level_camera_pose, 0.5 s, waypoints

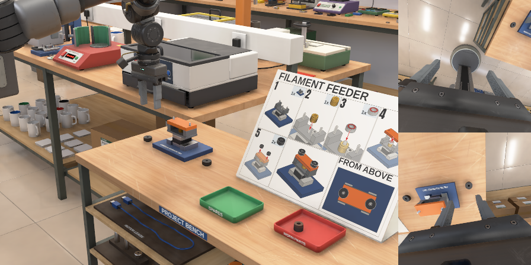R -149 468 1463, 0 100 0, -72 0 70, 51. L -461 263 1510, 0 100 0, 73 0 -68, 110. Base. Camera 596, 0 36 93, 100 1 0
R463617616500600500428500570051 L385566627500600500573500432110 B500500500

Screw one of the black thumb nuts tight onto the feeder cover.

R459637618500600500412500548051 L385566628
